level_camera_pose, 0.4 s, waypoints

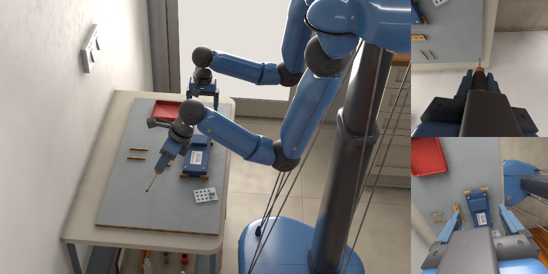R -6 1278 1577, 0 100 0, 99 0 -10, 86. L -127 1170 1174, -42 91 0, -27 -12 -95, 33. Base. Camera 1468, 0 67 74, 100 0 0
R499819644500600500599500490086 L468792543458591500473488405033 B500500500

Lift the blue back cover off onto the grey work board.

R495816634499600499599501490086 L466789533452588496488489401000
